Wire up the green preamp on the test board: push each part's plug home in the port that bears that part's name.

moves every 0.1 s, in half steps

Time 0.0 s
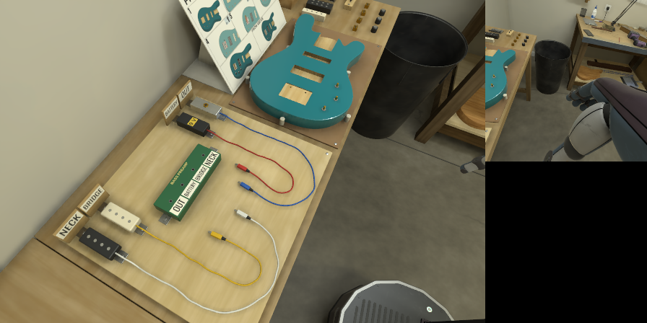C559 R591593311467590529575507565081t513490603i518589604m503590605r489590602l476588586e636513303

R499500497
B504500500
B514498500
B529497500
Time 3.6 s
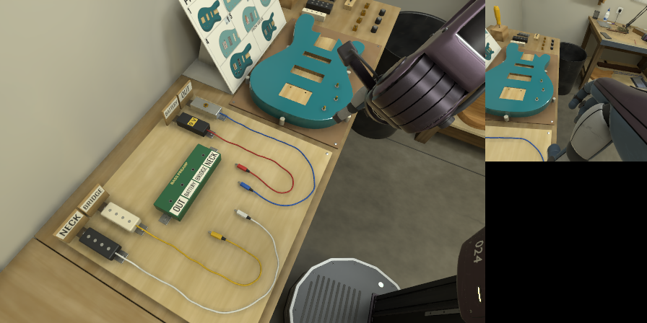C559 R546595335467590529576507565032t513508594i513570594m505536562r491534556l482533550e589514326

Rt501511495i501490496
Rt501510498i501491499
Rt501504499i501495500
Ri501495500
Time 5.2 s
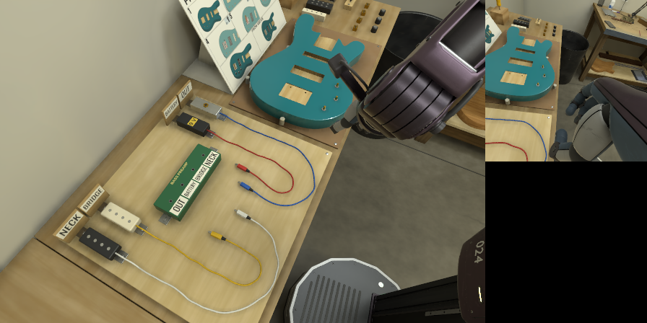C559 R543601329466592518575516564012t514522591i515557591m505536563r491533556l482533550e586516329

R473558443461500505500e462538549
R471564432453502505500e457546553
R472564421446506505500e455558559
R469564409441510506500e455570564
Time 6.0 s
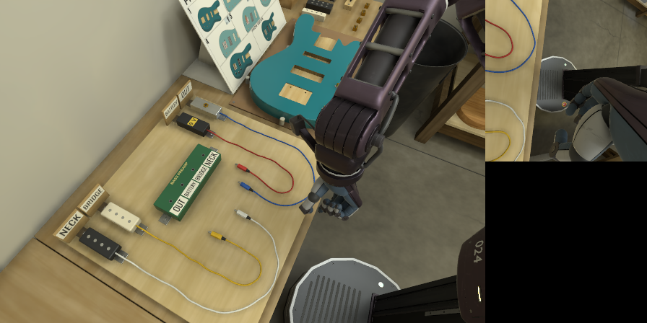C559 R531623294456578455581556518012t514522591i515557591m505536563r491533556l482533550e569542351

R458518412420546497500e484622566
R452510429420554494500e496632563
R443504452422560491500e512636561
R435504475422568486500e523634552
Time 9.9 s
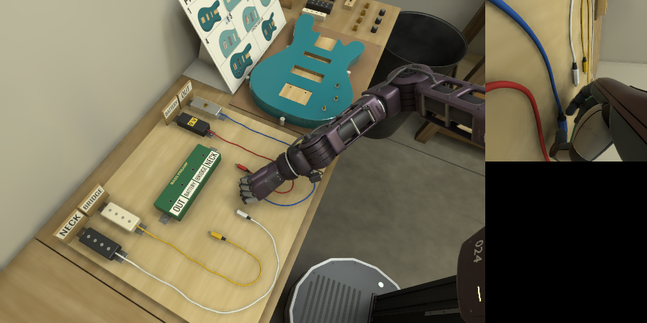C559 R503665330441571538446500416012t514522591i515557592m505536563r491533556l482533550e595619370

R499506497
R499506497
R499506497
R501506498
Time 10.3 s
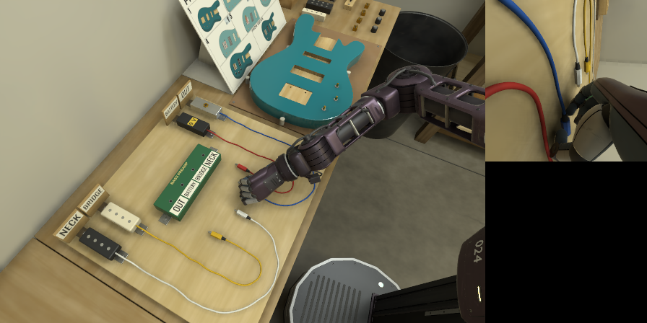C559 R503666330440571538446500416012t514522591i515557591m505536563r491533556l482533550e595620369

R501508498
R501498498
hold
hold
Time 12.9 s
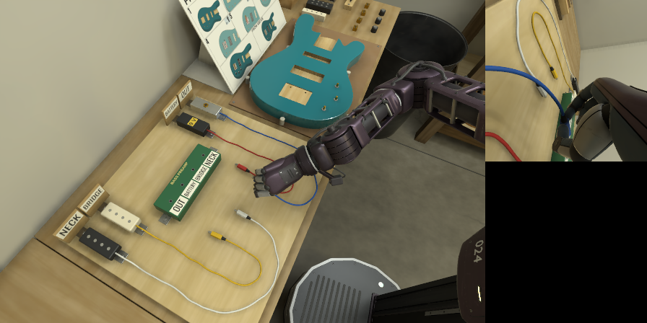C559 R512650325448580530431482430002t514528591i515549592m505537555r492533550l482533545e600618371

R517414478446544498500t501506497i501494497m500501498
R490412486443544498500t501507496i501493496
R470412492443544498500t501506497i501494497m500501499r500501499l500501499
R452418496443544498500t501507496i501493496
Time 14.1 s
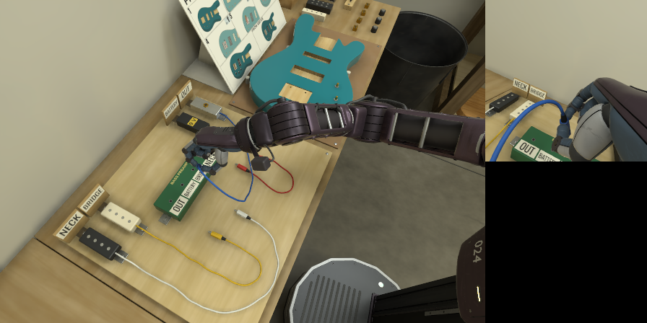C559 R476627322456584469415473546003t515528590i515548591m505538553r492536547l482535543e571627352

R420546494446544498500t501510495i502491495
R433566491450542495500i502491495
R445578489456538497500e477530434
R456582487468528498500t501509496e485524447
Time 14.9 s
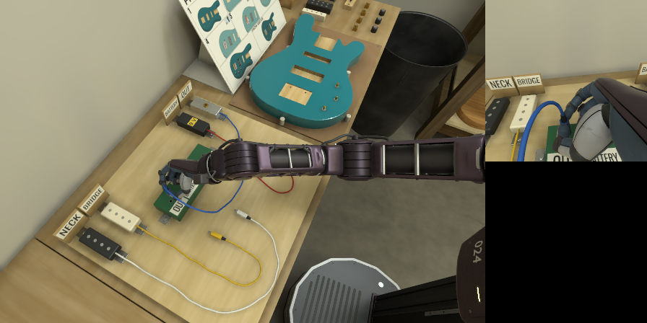C559 R459649318446570454435500576002t514529590i516549592m505538553r492536547l482535543e563636332

Rt501504498i500495497
Rt501503499i500496498
hold
hold
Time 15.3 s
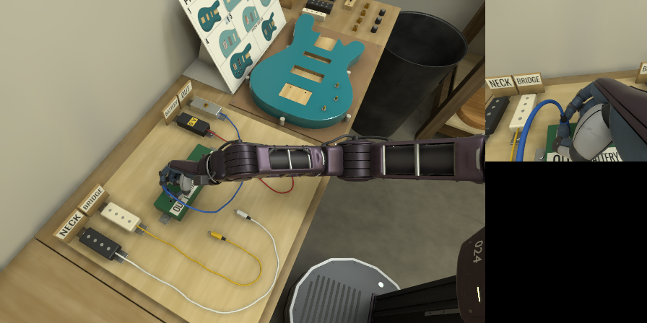C559 R459649318446570454435500576003t514528590i516548592m505538553r492536547l482535543e563636332

hold
hold
R504498498
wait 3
R496508492t501505498i500495497r499500500
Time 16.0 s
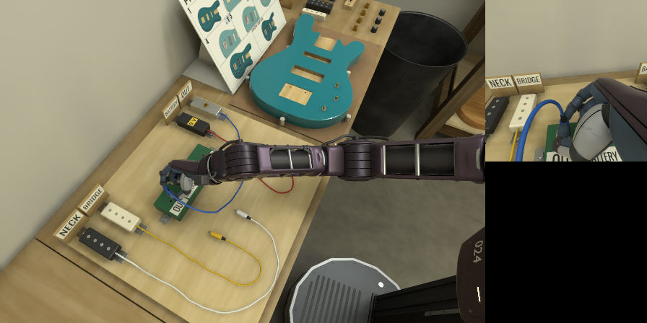C559 R459649319446570454435500576003t514528590i516548592m505538553r492536547l482535543e563636332

R492516487t502507497i501493496
R493518486
R498516492t501508497i501492496
R502510497i501492496r500501500
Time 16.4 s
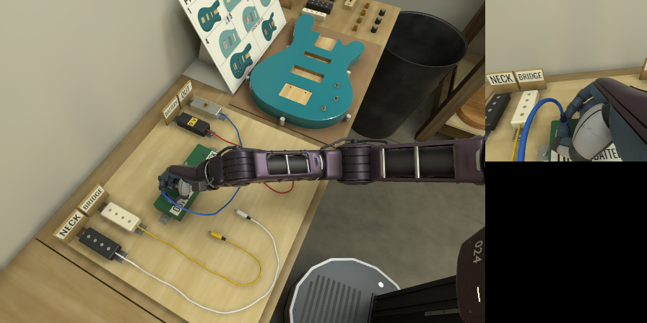C559 R458653317446571454435500576003t515528590i515548591m505538553r491536547l482535543e562637330

R503506499
R503502499
R503504499
Rt501510496i502491495
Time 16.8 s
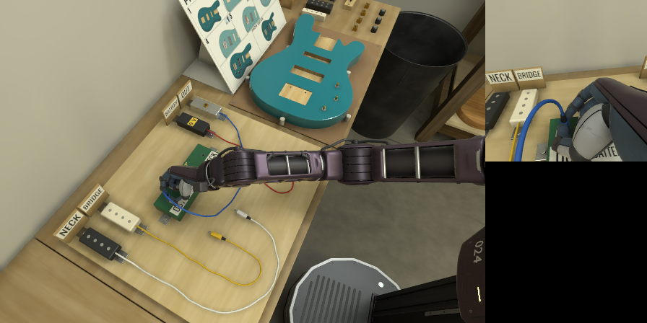C559 R458653317446570454435500576002t515528591i515548592m505538553r491536547l482535543e563637330

Rt501511494i502489493
Rt501513493i503487492
Rt501514492i501486491
Rt501516491i499486490
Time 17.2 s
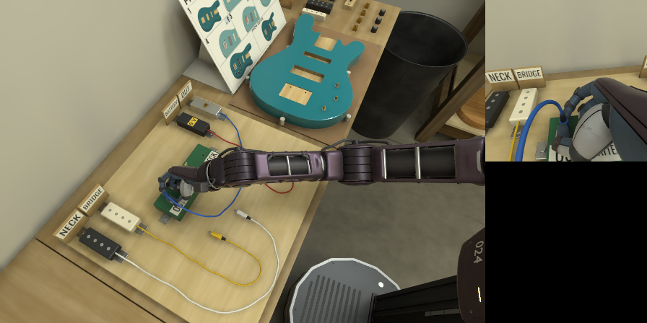C559 R458654317446570454435500576002t515528590i517548592m505538553r491536547l482535543e563637330

Rt502517490i502484489
hold
R501502498
R501504498
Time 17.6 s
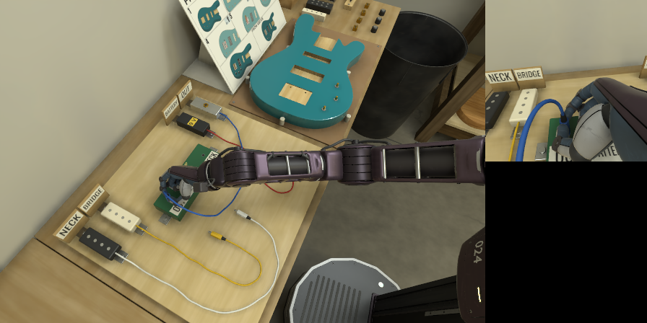C559 R458654317446570454435500576002t515528591i516548592m505538553r491536547l482535543e563637330

R501506498
R501510498
R499510497
R499512497
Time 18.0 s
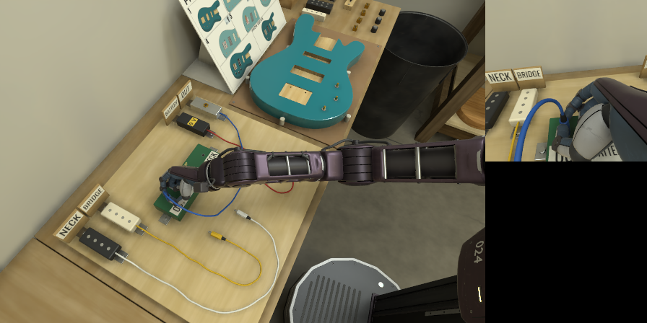C559 R458654317446570454435499576002t515528591i516548592m505538553r491536547l482535543e563637330

R499514497
R501514498
R501516498
R501516498
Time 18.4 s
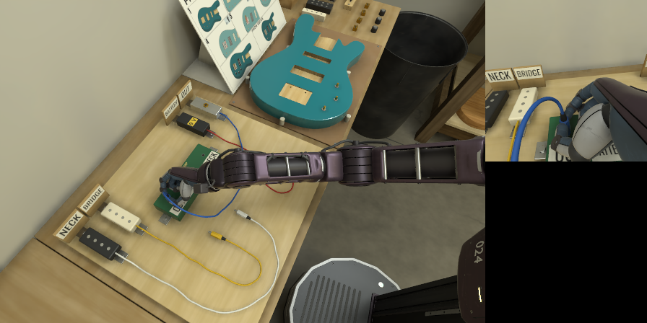C559 R458655317446570454435499576002t516528590i516548592m505538553r491536547l482535543e563637330

hold
R501500498
hold
R499500497
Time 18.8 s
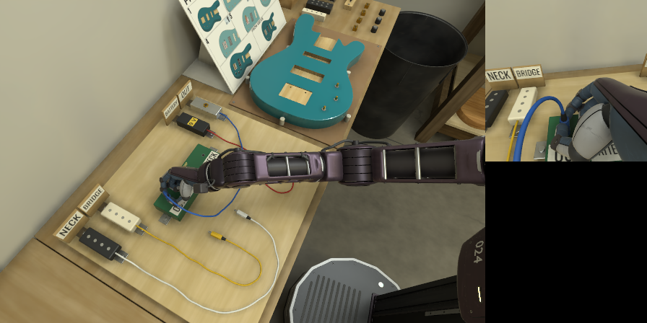C559 R458655317446570454435500576002t516528590i516548592m505538553r491536547l482535543e563637330

hold
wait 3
Rt501520487i504481485
Rt502523485i505479482
R502502497
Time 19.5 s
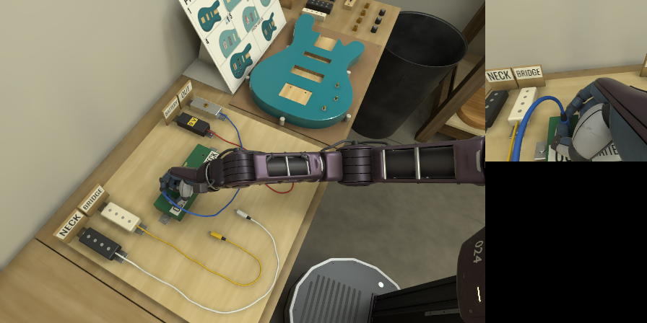C559 R458655317446570454435500576002t516529590i516548592m505538553r491536547l482535543e563637330

R502506497i505478482
R502508497
R502510497
R501514496
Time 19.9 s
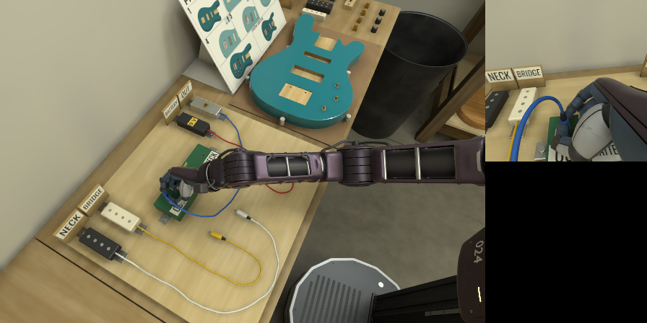C559 R458655317446570454435499576002t516529590i516548592m505538553r491536547l482535543e563637330

R501516496
R501518496
R501522496499500497500
R501524496
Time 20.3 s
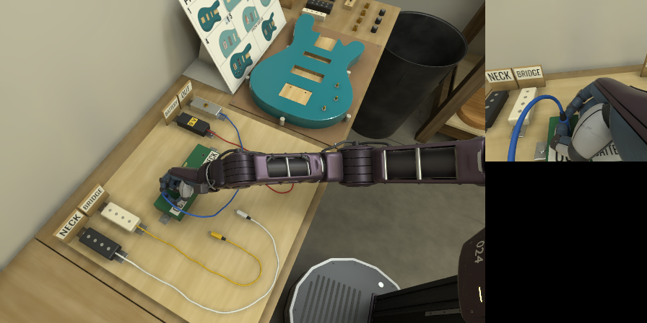C559 R458655317445570454435499576001t518529590i516548592m505538553r491536547l482535543e563637329

R501522496
R503520495
Rt498521486
hold
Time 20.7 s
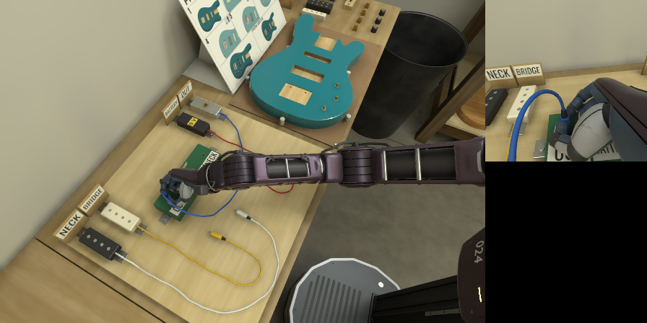C559 R457656317445570454435499576000t519530589i516548592m505538553r491536547l482535543e563638329

hold
R502508497
R502502497
R502498497
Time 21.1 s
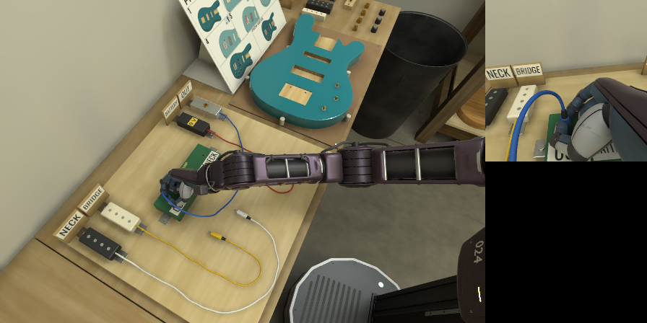C559 R457656317446570454435499576000t518530590i516548592m505538553r491536547l482535543e563638329

R502496497i505478480
hold
hold
R502500497t499516491i504482486
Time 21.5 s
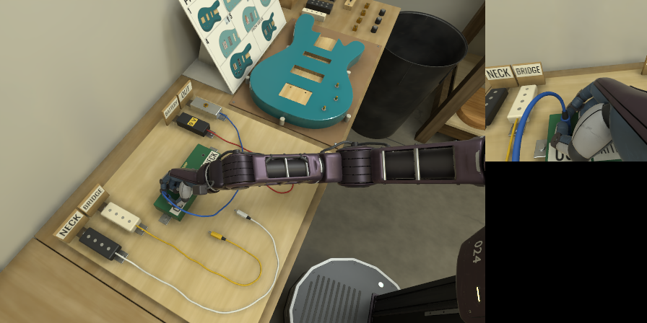C559 R457656317446570454435500576000t517530590i516548592m505538553r491536547l482535543e563638329

Rt499506497i501493496
Rt501499500i500501500
Rt501496500i500503500
R506496502t501494501i500505500
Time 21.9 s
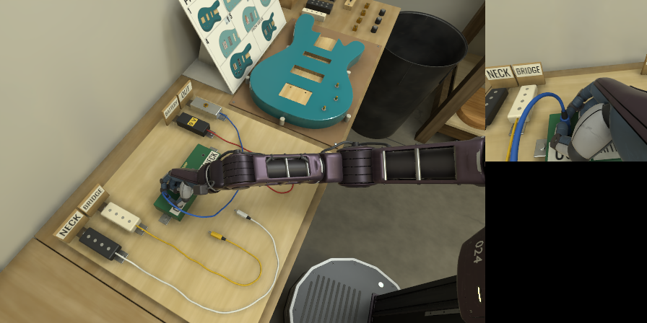C559 R458656317446570454435500576003t518529590i515550592m505538553r491536547l482535543e563638329

R511488505t498491501i499508499m500499504r500498502l500500502
R522470515503498499500t498494501m500499506r500499502l500499503
R532456521509494501500t497498500i499503499m500499506r500498505l501498505
R538442523519484503500m500500505r500499503l500499503
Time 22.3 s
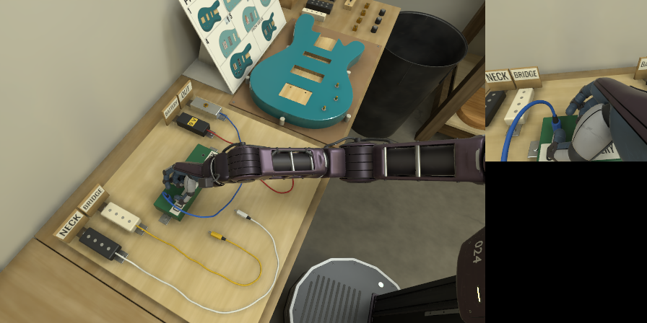C559 R461651320447571454434498575013t516521591i514558591m505537558r491535550l482534546e566638333

R540434522533472505500i500499500m500500504l500500503
R542430521544464503500r500500502l500500502
R543430519553458504500e524454579
R548440515554456505500e530452578
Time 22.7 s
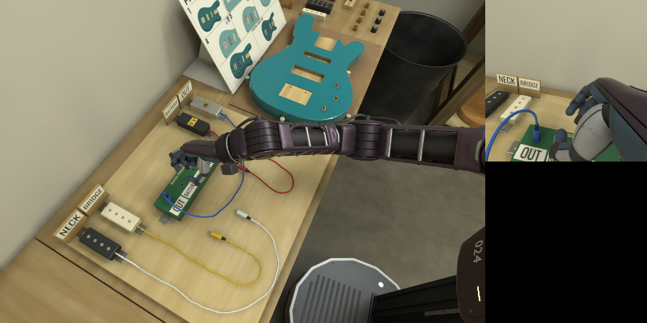C559 R469639325454581465420478555012t514522590i514557591m505536562r491534553l482533549e570632346

R554450512554454505500r500500502l501500501
R565466510554454505500
R574482509555456504500
R579492508555456504500r500500501
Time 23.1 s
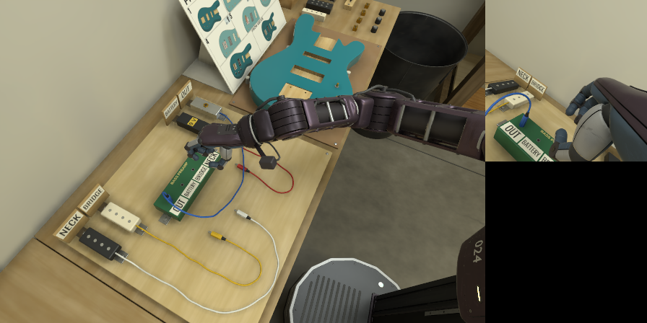C559 R482632328458589484410461518012t514522590i514557591m505536562r491534555l482533550e579624360

R582494507555454504500
R584496508554454505500
R584498508554454505500
R582502507555456504500
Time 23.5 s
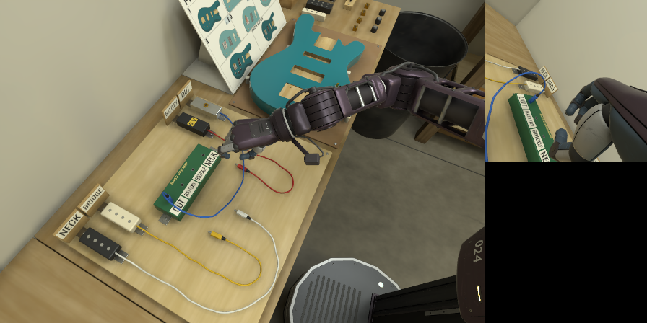C559 R498631331457590505412459475012t514522590i514557591m505536562r491534555l482533550e592617370

R578506506555456504500
R566520506555456504500
R552538506555454504500
R533560508557456502500
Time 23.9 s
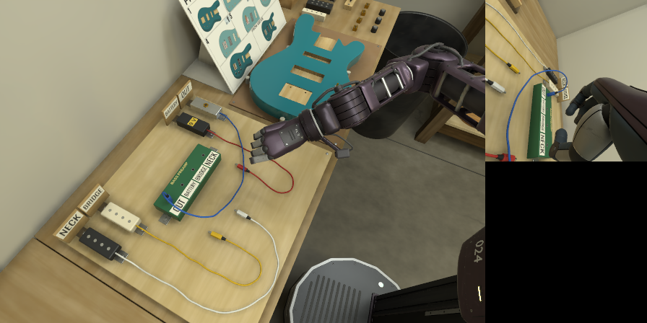C559 R511635334449583524427474437012t514522590i514557591m505536562r491534555l482533550e604609375

R519574508554456502500
R501576510545464501500
R489572512535472502500
R484556513522484500500
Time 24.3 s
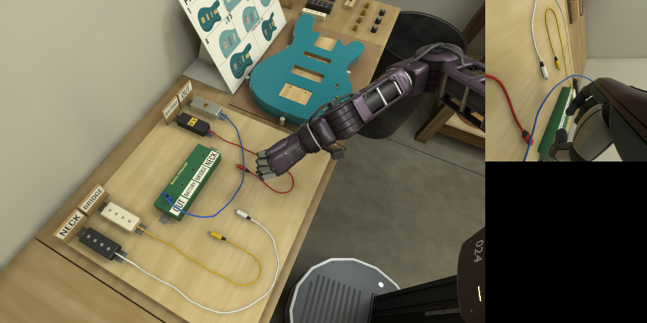C559 R512649336441572535446496416012t514522590i514557591m505536562r491534555l482533550e605610375

R486538510512492501500
R491516503
hold
R499500497
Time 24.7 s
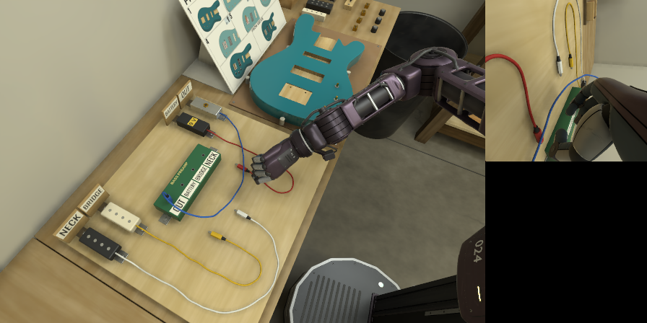C559 R510654338439570536449500414012t514522590i514557591m505536562r491534555l482533550e604612375

hold
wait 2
R493518503
R486538507
R479554513
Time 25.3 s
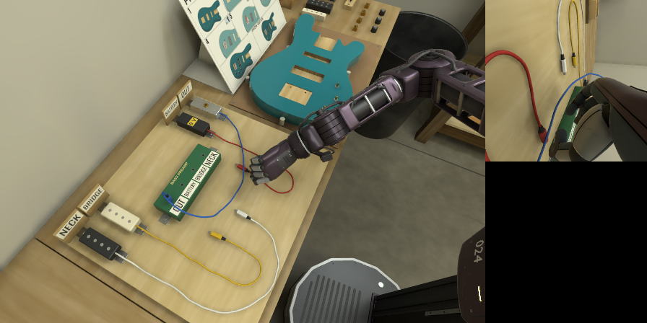C559 R508657339439571536449500414012t514522590i514557591m505536562r491534555l482533550e603613374

R473552515
R469536518
R467520516t500502500i500499500
R474508514500500500500t500503499i500497499
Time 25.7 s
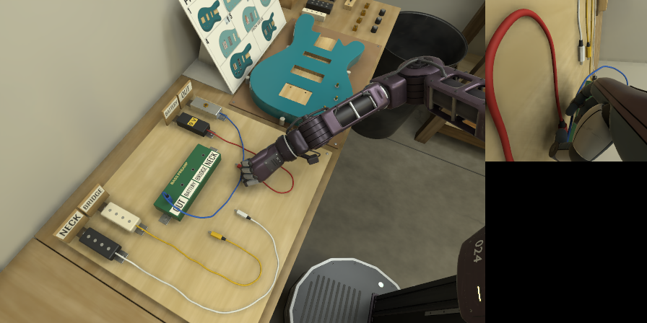C559 R503665342439571536449500414012t514523590i514557591m505536562r491534555l482533550e599616372

R484506509t500502500i500497500
Rt500503499i500497499
Rt500501501i500499501
Rt500502499i500497499
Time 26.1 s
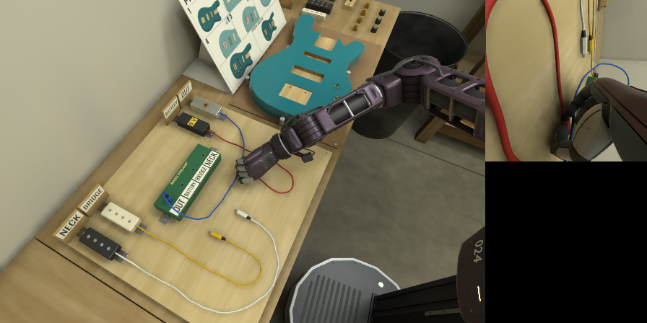C559 R501666344439571536449500414007t515526590i515554591m505536562r491534555l482533550e597615372

Rt500506498i501493497m500500497r500500497l500500498
R499500497t500499500i500501500m500500501r500500501l500499500
Rt500498501i500502501m500500501r500500501l500500501
Rt500496502i499504502
